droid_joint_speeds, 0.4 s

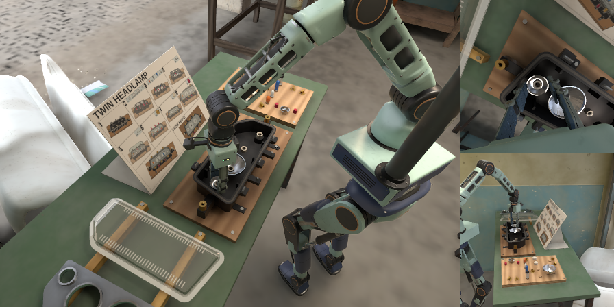R joints -67 43 8 93 -9 44 -3, 197 512 59, 1 0 -100, 99 -14 1, 49. Torso joints 392. Base. Camera -259 779 765, 56 -37 -74, -49 -87 6

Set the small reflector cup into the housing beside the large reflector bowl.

[-0.01, -0.01, 0.00, -0.02, 0.00, 0.04, 0.01, 0.57, 0.000, 0.000, 0.000, 0.000]
